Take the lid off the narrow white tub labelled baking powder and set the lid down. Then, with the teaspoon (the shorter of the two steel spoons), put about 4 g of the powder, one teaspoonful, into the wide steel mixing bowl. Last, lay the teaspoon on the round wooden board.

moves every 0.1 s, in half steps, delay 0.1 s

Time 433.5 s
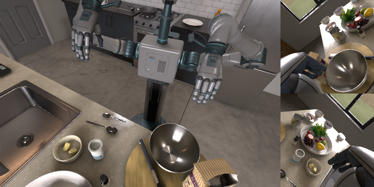C546 R460571371500600500468500405093t515490622i521603619m504605623r487605619l472601598e428587438 L558590340499600500532500595093t515510622i521397619m504395623r487394619l472398598e640583389

hold
R500494500 L500494500
R500482500e500482500 L500482500e500482500
R500466500e500466500 L500466500e500464500
R500452500e502454499 L500454500e498456501
R500450500e504454500 L501450502e497456499
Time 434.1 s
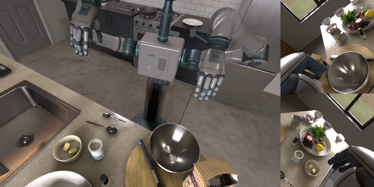C546 R460565371500600500468500405093t515490622i521603619m504605623r487605619l472601598e428582438 L558585340499600500532500595093t515510622i521397619m504395623r487394619l472398598e640579389

R500458500e500458500 L500456500e500458500
R500464500e498462501 L500462500e500460500
R500468500e496466502 L500468500e503464501
R500480500e496478500 L500482500e504476500
hold
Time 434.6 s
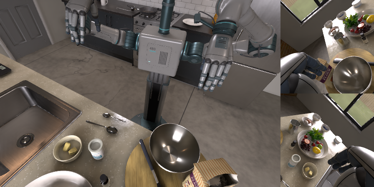C546 R460554371500600500468500405093t515490622i521603619m504605623r487605619l472601598e428571438 L558573340499600500532500595093t515510622i521397619m504395623r487394619l472398598e640568389

hold
hold
hold
L500498500
hold
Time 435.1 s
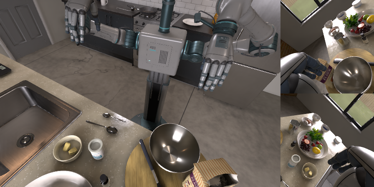C546 R460554371500600500468500405093t515490622i521603619m504605623r487605619l472601598e428570438 L558574340499600500532500595093t515510622i521397619m504395623r487394619l472398598e640567389

Li501500500r500508502l500502501
Li502500500m501500500r500536501l501519507
Lm502500500r501558485l504543503
Li502500500r503561465l508561482
Lr504540462l509549468
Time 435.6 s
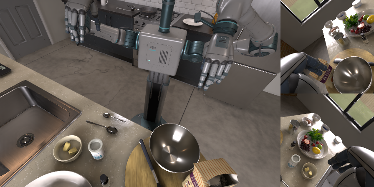C546 R460554371500600500468500405093t515490622i521603619m504605623r487605619l472601598e428570438 L558573340499600500532500595093t515510622i523397619m505395623r487441616l474428605e640567389

Lr503517471l506526473
Ll503508484
Ll502501497
Ll502501497
Ri501500500r500493502l500498501 Lr500501498l501501498
Ri502500500m501500500r500464501l501481507
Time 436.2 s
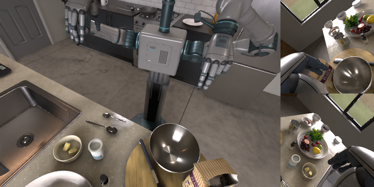C546 R460554371500600500468500405093t515490622i521603619m504605623r487605619l472601598e428570438 L558573340499600500532500595093t515510622i524397619m506395623r491468580l481467574e640567389

Rm502500500r501442485l504457503 Lr500500499l501500498
Rm502500500r503438464l509439482
Ri501500500r504460461l509451468
Rr503483471l507473470
Rr501496487
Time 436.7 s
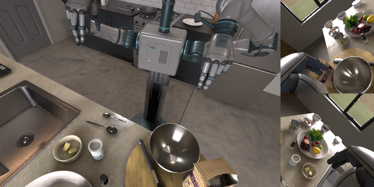C546 R460554371500600500468500405093t515490622i523603619m506605623r490536592l479540589e428570438 L558573340499600500532500595093t515510622i524397619m506395623r492468578l481468571e640567389

hold
Rr500499498l501499498 L498500501
Rr500499498l501500498 L494502501501502502500
L486504503504506503500
Rr500500499 L478508505505508504500
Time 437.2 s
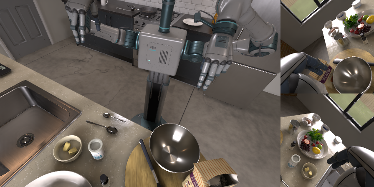C546 R460554371500600500468500405093t515490622i524603619m506605623r491531579l481532572e428570438 L558574340499600500533500594093t515510622i524397619m506395623r492468578l482468571e640567389

L470512507505510506500
L460514509509514509500
L452514511510518511500
L447514514512520514500
L437516517514522518500
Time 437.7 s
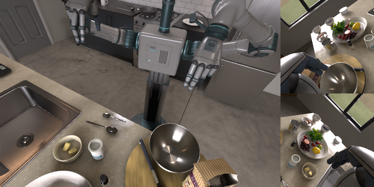C546 R460554371500600500468500405093t515490622i524603619m506605623r491531578l481532571e428570438 L548577343493599508544496590093t515510622i524397619m506395623r492468578l482468571e637566387

L431516520515522519500
L425516521514524522500
L420512523516526526500e479498481
L414510526516524530500e479498481
L413506527515524533500e476502476
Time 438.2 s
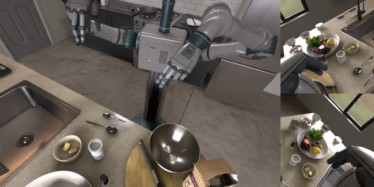C546 R460554371500600500468500405093t515490622i524603619m506605623r491531578l481532571e428570438 L530580348480595522562495578093t515510622i524397619m506395623r492468578l482468571e632566381

L410502526517522536500e475508473
L410498522516520539500e472512472
L410492517515516542500e469514471
L412488512516512544500e468516469
L413486506516508548500e467522467
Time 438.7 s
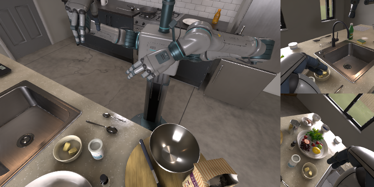C546 R460554371500600500468500405093t515490622i524603619m506605623r491531578l481532571e428570438 L502580356456578543578509562093t515510622i524397619m506395623r492468578l482468571e624567374

L418484497516500548500e467522470
L424486488515494546500e465526471
L428488479515488546500e464532469
L433490467514480545500e463532472
L442494458512474541500e462532475
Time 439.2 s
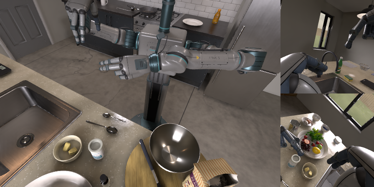C546 R460554371500600500468500405093t515490622i524603619m506605623r491531578l481532571e428570438 L479575355428546552568532565093t515510622i524397619m506395623r492468578l482468571e614574365

L451500453510470537500
L458504450510464533500e464536478
L466508448507460528500e461530482
L473512448507458523500e460530484
L483514450508458520500e461532486
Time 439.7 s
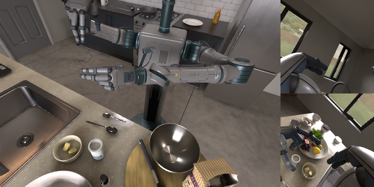C546 R460554371500600500468500405093t515490622i524603619m506605623r491531578l481532571e428570438 L466574341406515529533543584093t515510622i524397619m506395623r492468578l482468571e603583359

L491516453506456517500e462534488
L498520456506456512500e466532491
L502526461509458509500e462530492
L507532465512458505500e463528494
L511536469513458504500e469530496
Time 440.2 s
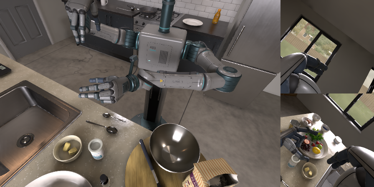C546 R460554371500600500468500405093t515490622i524603619m506605623r491531578l481532571e428570438 L463578327400501491492538592093t515510622i524397619m506395623r492468578l482468571e594592356

L517542476516460501500e471530497
L519546481517464498500e468528499
L519550485519466497500e470524498
L520554490521468496500e471526501
L519554497522472495500e474526502
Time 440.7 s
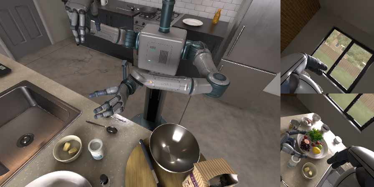C546 R460554371500600500468500405093t515490622i524603619m506605623r491531578l481532571e428570438 L468591319410505456459524588093t515510622i524397619m506395623r492468578l482468571e586599356

L519554502521474493500e477526503
L519552506521476493500e477518503
L516550510521480493500e481516503
L514546511519484493500e479518504
L513542511519486493500e484516504
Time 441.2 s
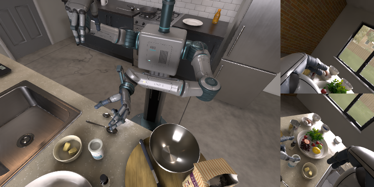C546 R460554371500600500468500405093t515490622i524603619m506605623r491531578l481532571e428570438 L474606319423521439440510579093t515510622i524397619m506395623r492468578l482468571e580606356

L511538512517486494500e484512504
L508532512515490494500e488514504
L507526510512492496500e490510503
L506520508510494497500e492504502
L504514507506496499500e498504501
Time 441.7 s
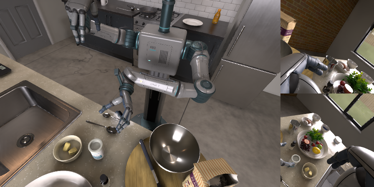C546 R460554371500600500468500405093t515490622i524603619m506605623r491531578l481532571e428570438 L477617322432535436432502573093t515510622i524397619m506395623r492468578l482468571e576609357

L502508504504498498500e498504501
hold
L500500500500500500500
hold
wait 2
R497502499501500502500
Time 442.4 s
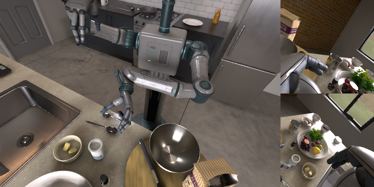C546 R460554371500600500468500405093t515490622i524603619m506605623r491531578l481532571e428570438 L478619323433537435430500572093t515510622i524397619m506395623r492468578l482468571e576610358

R495504494499498507500
R488504486499496512500
R479508477500494518500
R474510471499490525500
R468514465501488533500
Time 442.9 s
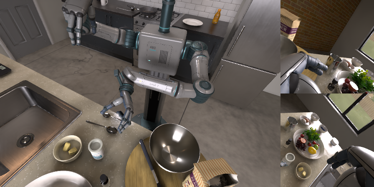C546 R456555367489599500472496404093t515490622i524603619m506605623r491531578l481532571e428570438 L478619323433537435430500572093t515510622i524397619m506395623r492468578l482468571e576610358

R461514459502486539500
R456512453501484546500
R451512449505482554500
R449512445509478561500e502500495
R449510441512476566500e502500495
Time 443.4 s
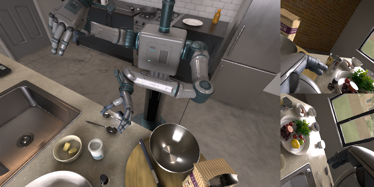C546 R442558354448585498490492401093t515490622i524603619m506605623r491531578l481532571e429571435 L478619323433537435430500572093t515510622i524397619m506395623r492468578l482468571e576610358

R447504437515474573500e503504492
R450502434519472580500e503506489
R457500430524470586500e502508490
R469498426529468591500e503508487
R480498422534466597500e503508487
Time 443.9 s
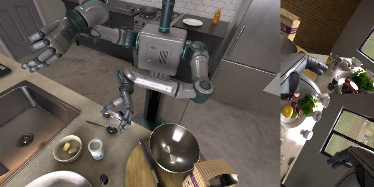C546 R428557335405528489515515402093t515490622i524603619m506605623r491531578l481532571e430572432 L478619323433537435430500572093t515510622i524397619m506395623r492468578l482468571e576610358

R495502420537466602500e502508490
R513506417540464608500e502508490
R535512415542462611500e503508487
R554516418540464612500
R573520424537462616500
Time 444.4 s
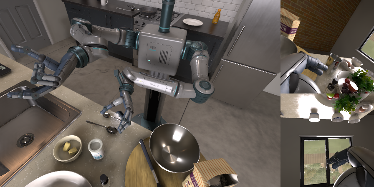C546 R432555311429447454504562422093t515490622i524603619m506605623r491531578l481532571e431573428 L478619323433537435430500572093t515510622i524397619m506395623r492468578l482468571e576610358

R594522429532460619500
R610524439526458620500
R620526454520458618500
R629528467514458619500e511496487
R627532480509458617500e512496485
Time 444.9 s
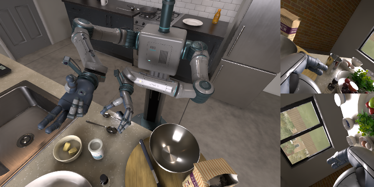C546 R464561294528436428456558431093t515490622i524603619m506605623r491531578l481532571e433573425 L478619323433537435430500572093t515510622i524397619m506395623r492468578l482468571e576610358

R619540490505458614500
R604548501502460609500
R587560507505462605500
R562568511507464600500
R539570514508468590500
